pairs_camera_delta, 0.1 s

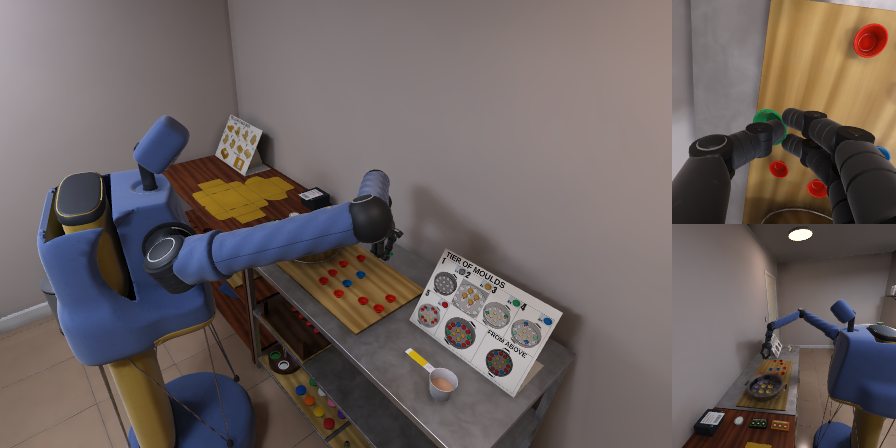R 199 118 1641, 14 74 66, -67 56 -49, 0, tips 0 -10 176, 15 7 178, -15 8 177. Base. Camera 1093, 2 -85 -52

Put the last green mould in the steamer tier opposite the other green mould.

position x=-39 y=-21 z=+28 rotation rx=+0.0 ry=-0.9 rz=-0.5 thumb thumb_x=+0 thumb_y=+4 thumb_z=-2 index index_x=+0 index_y=-3 index_z=-2 middle middle_x=+0 middle_y=-4 middle_z=-2 | base forward=+0 left=+0 turn_left=+0.0
